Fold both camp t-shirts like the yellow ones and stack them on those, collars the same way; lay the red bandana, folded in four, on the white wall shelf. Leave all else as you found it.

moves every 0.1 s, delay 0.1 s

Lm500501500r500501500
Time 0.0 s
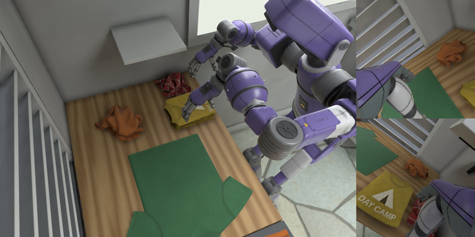C552 R530714493501600500407500464096t515488623i521606624m504606625r487607622e606702538 L518691414500600500593500536096t515512623i521394624m504394625r487393622e567648352

R497501498t500506501i500494501m500494500r500494500 L503502495t500494501i500506501m500506500r500506500
R492503496t500511501i500489501m500488500r500488500 L508504488t500489501i500511501m500512500r500512500
R486505491t500511501i500488501m500488500r500488500 L513508478t500488501i500512501m500512500r500512500
R481507485t500512500i500488500m500488500r500488500 L518512469t500487500i500512500m500512500r500512500
R480508480t500512500i500489500m500488500r500488500 L521515465t500488500i500511500m500512500r500512500
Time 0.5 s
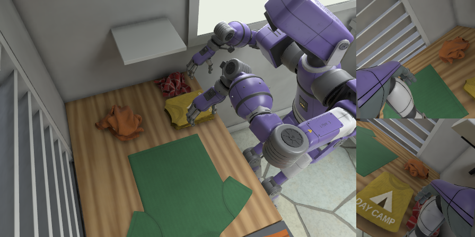C552 R524716490501600500407501464075t515501624i521591626m504592625r488592622e599700540 L524694405500600500593500536074t515498624i521409626m504408625r488408622e572651343

R481508477500500501500t500512500i500490500m500488500r500488500 L522516465t500488500i500511500m500512500r500512500e524508467
R483508475t500512500i500489500m500488500r500488500 L523517466t500488500i500511500m500512500r500512500e527507467
R485509474t500505500i500494500m500494500r500495500 L523518467t500499500i500501500m500501500r500505500e529509468
R488509470t501511499i500494499m500497499r500495500 L522519468t501487498i500507499m500503499r500505500e531511470
R490509464t500499500i500497500m500497500 L523520468t500499500i500504500m500503500e533511472
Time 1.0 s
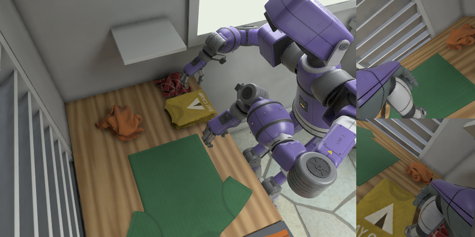C552 R515721476500600500407500464045t515517624i521577625m504578625r488578622e583695540 L536704387500600500593500536048t515484624i521421625m504420625r488422622e587656325

R493509460t500503500i500497500m500497500r500497500e466504484 L523521470t500497500i500505500m500505500r500503500e534511475
R497509458t500514498i500491499m500495500e469517475 L521521472t500497500i500502500m500501500e534511478
R499508456t500502500i500499500m500499500 L519520475t501480496i500511498m500504499e533510481
R501509457 L518520477t499500500i501500500m500502500e531510485
R502509456 L518522478t499506501i500497500e532510486
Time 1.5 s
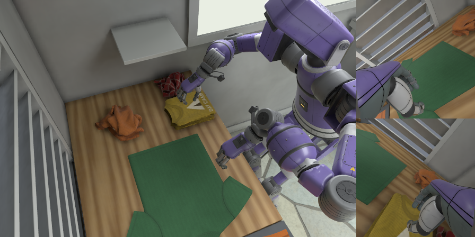C552 R513725455500600500407500464033t515524624i521571625m504574625r488575622e569701530 L546714373500600500593500536027t516470623i521431624m504426625r488425622e602661315

R504511457 L518524480e531510489
R504514459 L518527482e530511491
R505518460 L518531484e529512493
R506522463 L516534486e525513495
R507525465 L515537487e522513497
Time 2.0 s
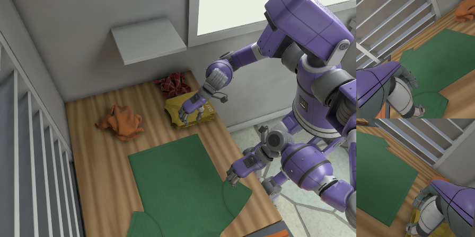C552 R515733433500600500407500464039t515520624i521574625m504574625r488575622e561713509 L556729363500600500593500536039t515480624i521426625m504426625r488425622e618667309

R506524471 L513535490
R505519479 L509527495
R504513488 L505516498
L502506499
hold
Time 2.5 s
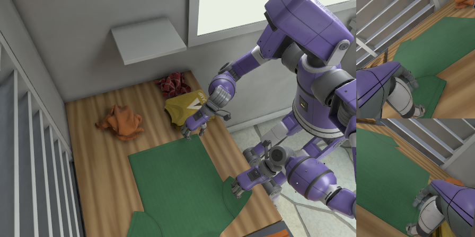C552 R517743421500600500407500464039t515520624i521574625m504574625r488575622e563720497 L561743359500600500593500536039t515480624i521426625m504426625r488425622e626673309

hold
R500500500
R499503500 L500503500
R499507500 L500507500
R500512501 L500512500
R500514502 L500514500
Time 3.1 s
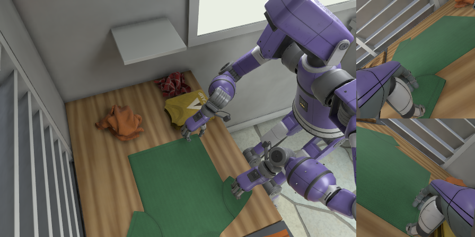C552 R517745421500600500407500464039t515520624i521574625m504574625r488575622e563720498 L561745359500600500593500536039t515480624i521426625m504426625r488425622e626674309

R499512502 L500512500
R499509501 L500509500
L500505500
R500501500
Ri500501500 Lm500499500
hold
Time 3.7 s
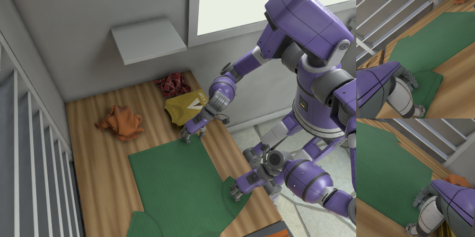C552 R517750421500600500407500464039t515520624i521574625m504574625r488575622e566721499 L561750359500600500593500536039t515480624i521426625m504426625r488425622e626676310

Rt500502500i500497500m500498500r500497500 L500501500t501497500i500501500m500502500r500503500
Rt500505500i500495500m500495500r500495500 L499501500t500495500i500504500m500504500r500505500
R499501500r500495500 L498501499r500505500
R498501499t500504500i500495500m500495500r500495500 L498501499t500496500m500504500r500505500
Rt500504500i500495500m500495500r500495500 L498501499t500496500i500503500m500504500r500505500
R499501499t500504500i500495500r500495500 L498501499t500496500i500503500m500504500r500505500
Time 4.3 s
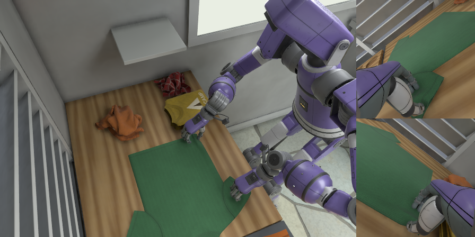C552 R516750421500600500407500464028t515525624i521568625m504568625r488568622e565721499 L560750359500600500593500536030t515476624i521430625m504431625r488432622e625676310

R498501500t500504500i500495500m500495500r500494500 L498502499t500496500i500503500m500504500r500505500
R498501500t500504500i500495500m500495500r500495500 L498502499t500495500i500503500m500504500r500505500
R498502499t500505500i500495500m500495500r500494500 L498501499i500503501m500504501r500505500
Ri500494500m500495500r500494500 L498502499t501495500i500503501m500504501r500505500
R499502499t499505500i500494500m500495500r500494500 L497502499t501495500i500504500m500505500r500505500
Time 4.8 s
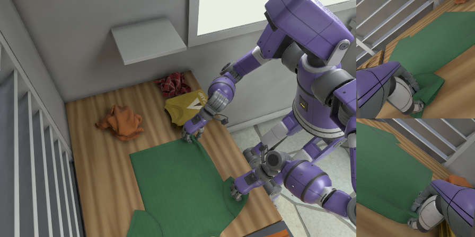C552 R515750421500600500407500464013t516532625i521560626m504560625r488558622e565721498 L559749359500600500593500536018t515470625i521436626m504438626r488441622e625676310

R499502499t499505500i500494500m500495500r500494500 L498502499t500495500i500506500m500506500r500505500
R499502499t500505500i500494500m500495500r500494500 L498502499t500495500i500505500m500506500r500506500
R499502500t500506500i500493500m500495500r500494500 L498502499t500495500i500505500m500505500r500506500
R499502500t500506500i500493499m500495500r500494499 L498502499t500494500i500506500m500506500r500506500
Rt500507499i500493498m500494499 Lt500494500i500505500m500506500r500505500
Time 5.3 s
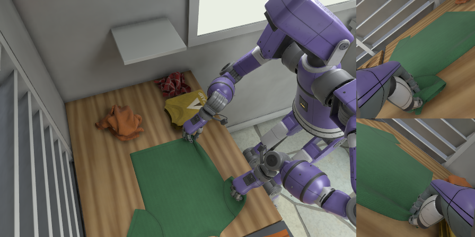C552 R515750421500600500407500464002t515537625i521553626m504554626r487550622e565721498 L558749358500600500593500536005t515465625i521443626m504445626r488449622e624676310

Rt500508499m500494499 Lt500493500i500506500m500506500
Rt500504499i500497499m500494499 Lt500492499i500506499m500506499
Rt502522492i498488495m500495497 Lt500495499i500507498
Rt504538482i497478490m501490494 Lt502479492i499512495m500507496
Rt507549470i496470484m502486491 Lt505462481i498520490m501511493
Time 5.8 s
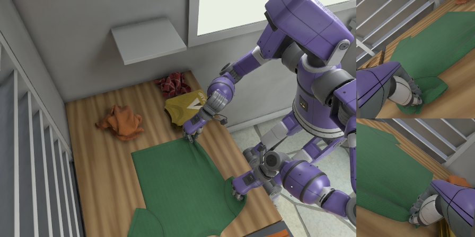C552 R515750421500600500407500464000t515538626i521552626m503551626r487547621e565721498 L558749358500600500593500536000t514462626i521449626m504450626r488453622e624676310

Lt507452470i497527485m502515491
hold
hold
Rm503488494
hold
L500501499
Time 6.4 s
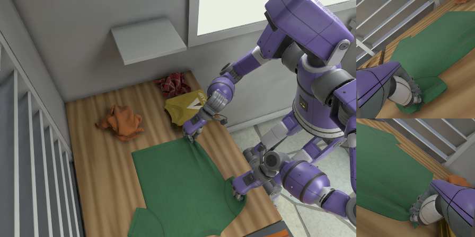C552 R515750421500600500407500464000t515541625i522552626m504549625r487547621e565721498 L558749358500600500593500536000t514459625i521448626m503450626r488453622e624676310

R500499499500500499500m501487493 L499495499500500499500e498493498
R499496499501500498500 L496487498501500498500
R498493499501500497500 L491477497501500497500
R497490499501500496500 L487472495502500496500
R496489499502500495500 L483473494502500495500
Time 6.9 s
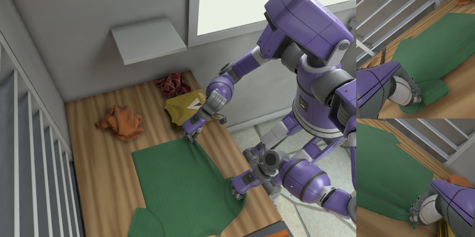C552 R514748421503600501407503464000t515541625i522552626m504549625r487547621e563720497 L556744357502600501593497536000t514459625i521448626m503450626r488453622e623672309

R495490498503500495500 L478475492502500494500
R494491497503500494500 L474479491502500494500
R492492497502500494500 L472482490502500494500t507455472e483486502
R491494497502500495500 L471486490502500495500e479487505
R492495498502500495500 L471489490502500495500
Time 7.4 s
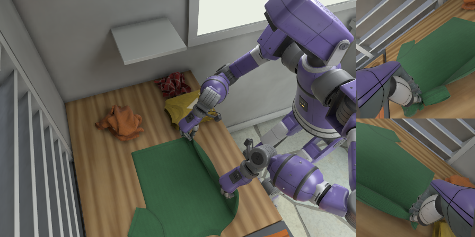C552 R512742419514599505408515464000t515541625i522552626m504549625r487547621e556717490 L543731353514599505592485536000t514458625i521448626m503450626r488453622e614663310

R494496498501500496500 L476493491502500496500
R495497498501500497500 L483496494501500498500
L492499497
L497499499
hold
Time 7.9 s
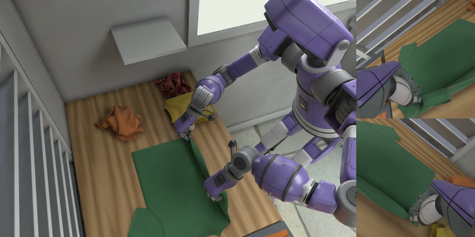C552 R509741419519598507409521465000t515541625i522552626m504549625r487547621e553716487 L533728350519598507591479535000t515458625i521448626m503450626r488453622e608662312

L500500500500500500500
hold
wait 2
R497500499501500499500 L494502498500500499500
R495501498501500497500 L487505496501500497500
R492502497502500495500 L480508493502500495500
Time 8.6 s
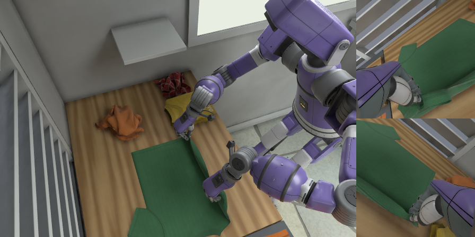C552 R508741418521597508409523465000t515541625i522552626m504549625r487547621e552715486 L531729349521597508591477535000t515458625i521448626m503450626r488453622e606662313

R490502497502500495500 L475510492502500495500
R489502497502500495500 L474512491502500495500
R490503497502500494500 L474514491502500495500
R491504496502500494500 L475516491502500495500
R491505497502500495500 L476518492502500495500e475507519
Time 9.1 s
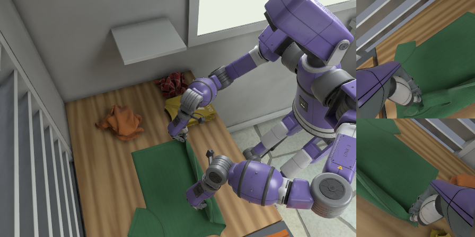C552 R504742417531594512412533466000t515541625i522552626m504550625r487547621e549713481 L519735345531594512588467534000t515458625i521448626m503450626r488453622e596665319

R492507497502500495500 L478520492502500495500
R493509497502500495500 L480521493501500495500
R495508498502500497500 L485519494501500496500
R496506499501500498500t507545472 L490513496
L496506498
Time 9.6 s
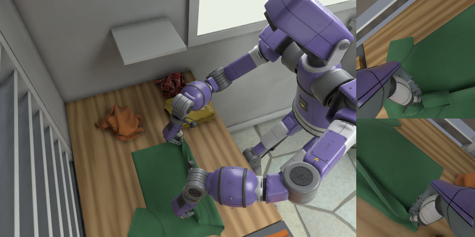C552 R500746416539591515415541467000t515541625i522552626m504550625r487547621e546710475 L509745341539591515585458532000t515458624i521448626m503450626r488453622e583671330

L499502499
hold
hold
hold
hold
R499500499499500502500 L498500499499500502500
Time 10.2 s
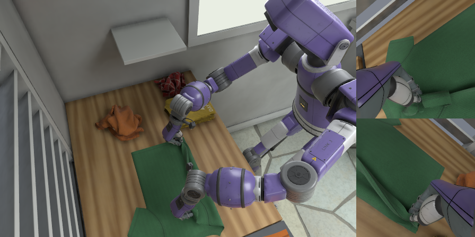C552 R500746416539591515415542467000t515541625i522552626m504550625r487547621e546710475 L508746341539591515585458532000t515458624i521448626m503450626r488453622e582672332

R498500499498500505500t506538479i496476488m501492495r500504501 L496500498498500504500t506463479i497522489m502510494r499497500
R497500499498500506500t502513493i498497498m500506499r500509501 L496500498498500506500t502488493i499503497m501495498r499488501
R497500499498500506500t500487499i499514500m500517500r499520502 L497499499498500506500t500514500i499486500m500480501r499479500
R497499498498500506500t500480500i499518499m500520500r500521500 L497500498497499506500t500521500i499481500m499484499r500478501
R497500498497500506500t501476501i499519498m500517500 L495500498498500506500t501524501i499481499m500485499r501488499
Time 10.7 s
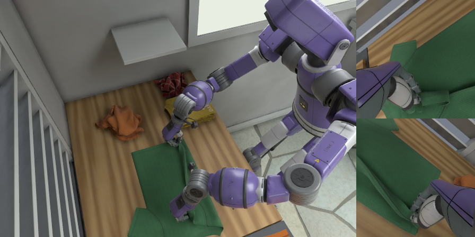C552 R498746415531594512412533466008t515538623i521560626m504561625r487562623e547711477 L506746340531594512588467534008t515462623i521441625m504437626r486437622e584672330

R498500499497500506500t500488501i500509499m500507500 L496500498498500506500t500512500i500491499m500494499r501495499
R498500499498500506500t500497501i500502500 L496500499498500506500t500503500i500498500
R497500499498500506500t500501500 L496500499498500506500
R497500499497500506500i500499500 L496500499497500506500t500498500
R497500499497500506500t500501500i500499500 L496500498497500507500t500499500i500501500
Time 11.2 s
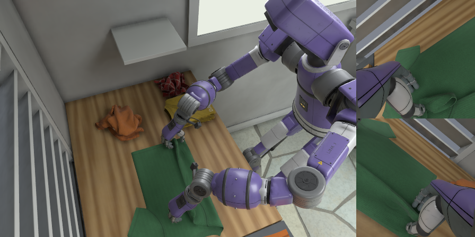C552 R496747414520598508409521465036t515521624i521572625m504572625r487572622e549713480 L503746339520598508591479535036t515479624i521428625m504428625r487428622e586672328

R498500499498500506500 L497500498498500506500e503498496
L498500499
hold
hold
hold
hold
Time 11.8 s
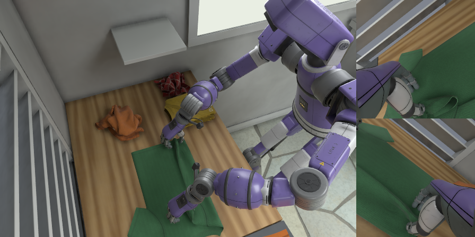C552 R495747414513599505408514465035t515522625i521571625m504572625r487572622e551714482 L502746339513599505592486536035t515478624i521428625m504428625r487428622e588672326

R497500499499500503500 L495500499499500503500
R493500498498500505500 L489500498498500505500
R490500496497500507500 L483500497497500507500
R487500495497500508500 L478500496497500508500
R484500494498500506500e496497499 L476500494498500506500
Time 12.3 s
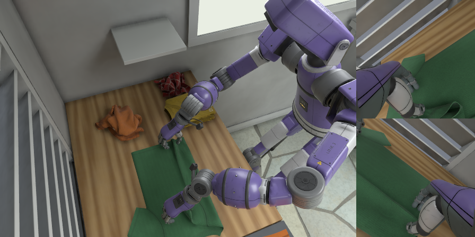C552 R492746412505600502407505464035t515522625i521571625m504572625r487572622e551715482 L496746337505600502593494536035t515478624i521429625m504428625r487428622e586673328

R482498493498500504500 L475498494498500504500
R482492494 L478493495
R482486494 L481488497
R484481494 L488483498500500501500
R486480495 L495480499
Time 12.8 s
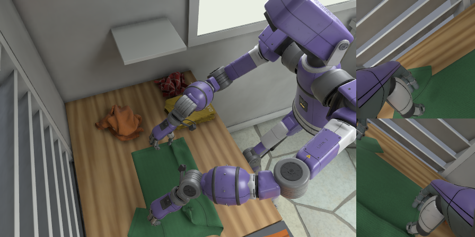C552 R481741409500600500407500464035t515522625i521571625m504572625r487572622e546711478 L483741335500600500593500536035t515478624i521429625m504428625r487428622e579673336

R490482496 L499482500
R494487498 L500488500e501490497
R497492499 L499492500
hold
hold
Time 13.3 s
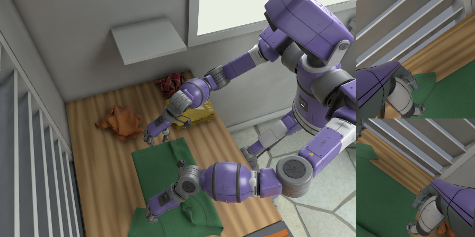C552 R478735407500600500407500464035t515522625i521571625m504572625r487572622e543707475 L483735335500600500593500536035t515478624i521429625m504428625r487428622e579670335

B501500500
B510500500
B525500500
B540500500
B547500500
B546500500
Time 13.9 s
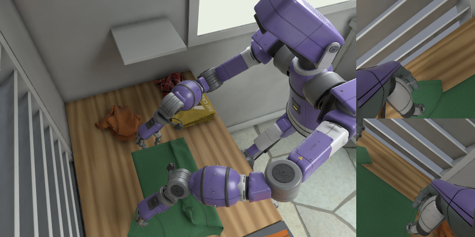C552 R467735403500600500407500464035t515522625i521571625m504572625r487572622e535708472 L472735330500600500593500536035t515478624i521429625m504428625r487428622e570670331

B538500500
B521500500
hold
hold
hold
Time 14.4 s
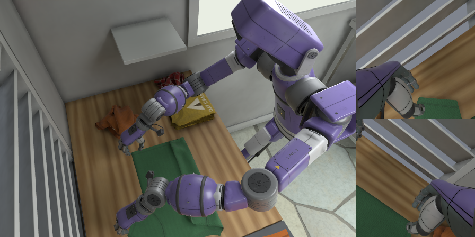C552 R454735398500600500407500464035t515522625i521571625m504572625r487572622e519707466 L459736325500600500593500536035t515478624i521429625m504428625r487428622e554670325

hold
hold
hold
hold
R500504501 L502504500
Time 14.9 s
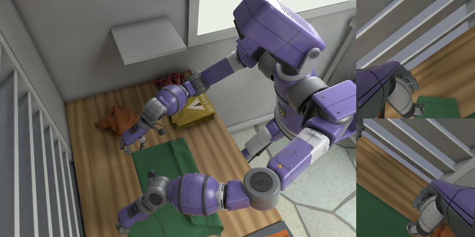C552 R455735398500600500407500464035t515522625i521571625m504572625r487572622e520708466 L459735326500600500593500536035t515478624i521429625m504428625r487428622e555670325

R499510503 L503510500
R499516504 L504517500
R499520505 L505520500
R499523504 L504522501
R499521502 L502521500
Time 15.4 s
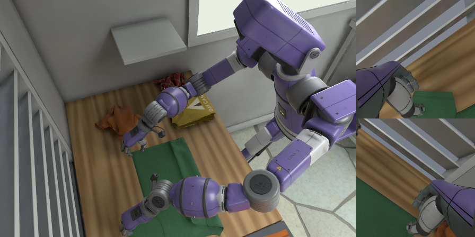C552 R454744400500600500407500464035t515522625i521571625m504572625r487572622e522710468 L461744326500600500593500536035t515478624i521429625m504428625r487428622e556674326

R500518500 L500518500
R500513500 L500513501
R500506500 L500506500
hold
hold
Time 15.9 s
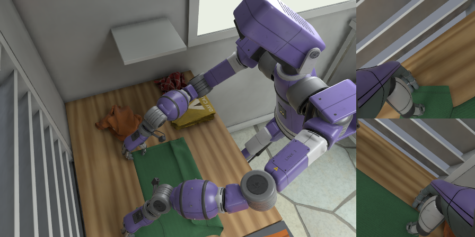C552 R454749400500600500407500464035t515522625i521571625m504572625r487572622e524712467 L461749326500600500593500536035t515478624i521429625m504428625r487428622e555677328

R500501500 L500501500
Rt500503500i500497500m500498501r500496500 Lt500498500i500503500m500502500r500503500
R501501500t500505500i500495500m500496501r500494500 L502501501t500496500i500505500m500504500r500505500
R502501501t500505500i500495500m500495500r500494500 L503501501t500496500m500504500r500505500
R503501501t500505500i500495500m500494500r500494500 L503501501t500496500i500505500m500504500r500505500
R503501501t500505500i500495500m500494500r500494500 L503501501t500496500i500505500m500504500r500505500
R503501501t500505500i500495500m500495500r500494500 L503501501i500505500m500504500r500505500
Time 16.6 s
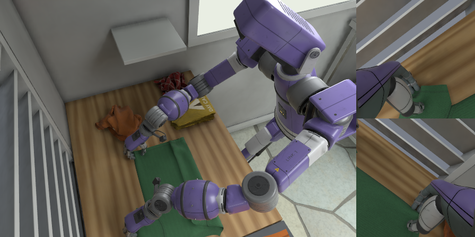C552 R455750401500600500407500464024t515527625i521566625m504567625r487565622e524712468 L462749326500600500593500536026t515474624i521434625m504433625r487434622e556677327

R503501502t500505500i500495500m500494500r500494500 L503501501t500496500i500505500m500504500r500505500
R502501502t500505500i500495500m500494500r500494500 L503502501t500496500i500505500m500504500r500505500
R502501501t500505500i500495500m500494500r500494500 L503502501t500496500i500505500m500504500r500505500
R502501501t500505500i500495500m500494500r500494499 L503502501t500496500i500505500m500504500r500505500
R502502501t500505500i500494500m500494500r500494499 L503502501t500496500i500506500m500504500r500505500
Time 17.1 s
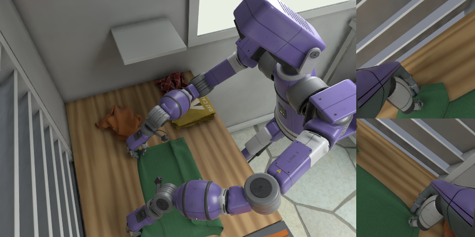C552 R457750401500600500407500464008t515534625i521558626m504557626r487555622e525713469 L464749327500600500593500536013t515468624i521441626m504439625r487442622e558677325

R502502502t500506500i500494500m500494500r500494500 L503502501t500496500i500506500m500504500r500505500
R503502502t500506499i500493499m500494499 L503502501t500496500i500506499m500504500r500506500
Rt500507499i500493498m500494499 L502502501t500496500i500507499m500505500r500506500
Rt500506499i500495498m500497498 Lt500495500m500505500
Rt502522492i498487495m501493496 Lt500494500m500505500
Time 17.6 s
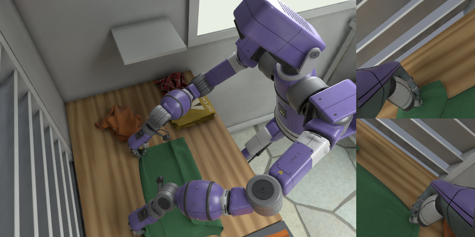C552 R458749402500600500407500464000t515538626i522552626m504551627r487547622e526713470 L465749327500600500593500536001t515464625i521448626m504446625r487451622e559677324

Rt504537481i497477489m501488493 Li500501499m500505500
Rt507546471i496470484m502484491 Lt500498499m500505500
Rt507546471 Lt502478492i498514495m500506497
Lt504463481i497523490m501509494
Lt507453471i497529484m501512491
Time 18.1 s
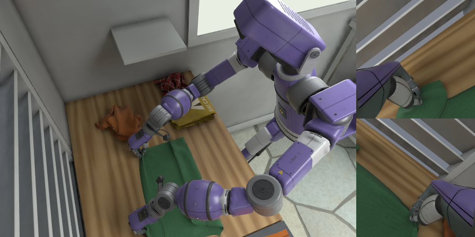C552 R458750402500600500407500464000t515541625i522553626m502549625r487547622e526714470 L465749327500600500593500536000t515463625i520448626m504451626r487453622e559677324

Lt507452471i497529484m501512492
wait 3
Rm503486492
hold
hold
Rt506543473
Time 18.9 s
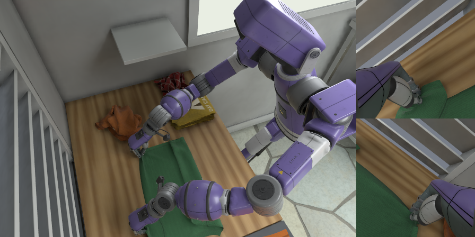C552 R458750402500600500407500464000t516543624i523554627m503549626r487547622e526714470 L465749327500600500593500536000t516461625i522448626m506451625r487453622e559677324

hold
R500500500 L500499500
R500498500500500501500 L502493500500500501500e502492495
R500494500499500502500 L504484501499500502500
R502490501499500503500 L508475503498500504500
R504488502499500504500 L514473505499500504500
R505488502498500505500 L517473506499500505500
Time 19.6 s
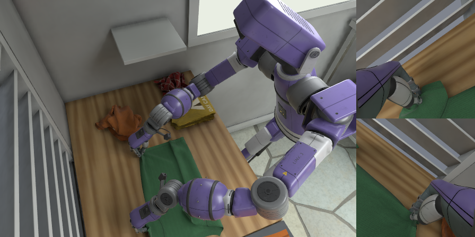C552 R458747402497600499407497464000t516544624i523554627m503550626r487547622e526714471 L467743328497600498593504536000t516461625i522448626m506451625r487453622e562673320

R506490502498500506500 L521477507498500505500
R508491503498500505500 L523481508498500505500
R509492503498500505500 L526483509498500504500
R509494503498500505500 L527487510498500504500e521494486
R510495503498500505500 L529490511498500505500e522496487
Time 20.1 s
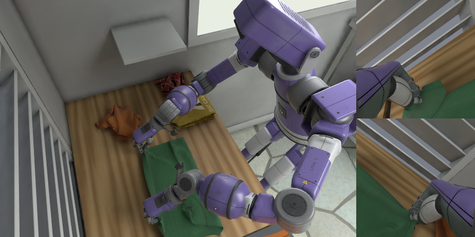C552 R462742403488599495407487465000t516544624i523553627m503550626r487547622e529716476 L479731332487599495592514536000t516461625i522448626m506450625r487453622e574669310

R511496504498500505500 L530494511498500505500e523501488
R511499504498500506500 L530499510499500505500e521505491
R512501504497500506500 L530505510498500505500e521507492
R512502504497500506500 L529508510498500506500e519509494
R511504504498500506500e511504513 L529513510498500506500
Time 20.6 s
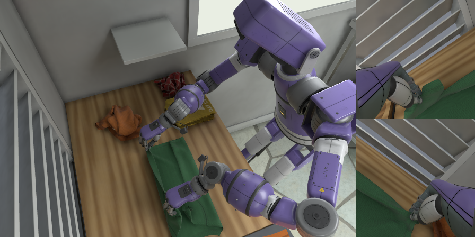C552 R468740405476597491410474466000t516544624i523553627m503550626r487547622e537720484 L496729338476597491590526535000t516461625i522448626m506450625r487453622e588671303

R511505504498500506500 L528516510498500505500
R511505504498500506500 L526517509497500505500
R510507504498500506500 L525520509497500506500
R509509503498500506500 L523522508498500506500
R508510503498499505500 L519521506498500505500
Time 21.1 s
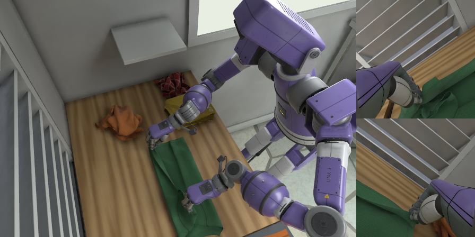C552 R473742407466593487413464467000t516544624i523553627m503550626r487547622e542722489 L509737342466593487587537534000t516461625i522448626m506450625r487453622e594677302

R506509502498499504500 L514519504499500503500
R503507501 L508513503499500502500
hold
R500501500
hold
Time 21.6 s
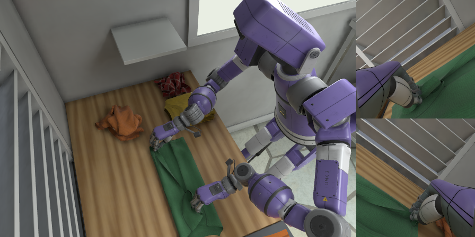C552 R475746408461591485415458467000t516544624i522553627m503550626r487547622e547724491 L515745344461591485584542533000t516461625i522448626m506450625r487453622e598683303

L500500500
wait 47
R498500499 L498500499
R495501498 L495501498e496497500
R492501497 L491501497e494497500
R491502497 L490501496e494498501
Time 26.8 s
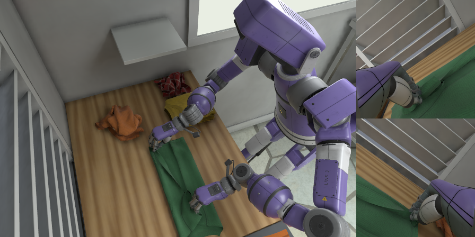C552 R473746407461591485415458467000t516544624i522553627m503550626r487547622e546723490 L513745344461591485585542533000t516461625i522448626m506450625r487453622e596683304

R492502497 L491501497
R494500498 L494500498
R497501499 L497500499
hold
hold
